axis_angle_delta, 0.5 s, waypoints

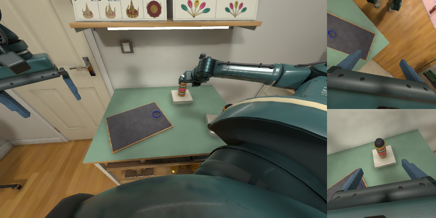R 437 -515 1045, 60 -43 -67, -59 -81 0, 110. L 478 49 1151, 0 0 -100, 0 100 0, 110. Base. Head -38 43. Camera 94 -51 1352, 57 -45 -68, -62 -79 0

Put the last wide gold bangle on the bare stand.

done
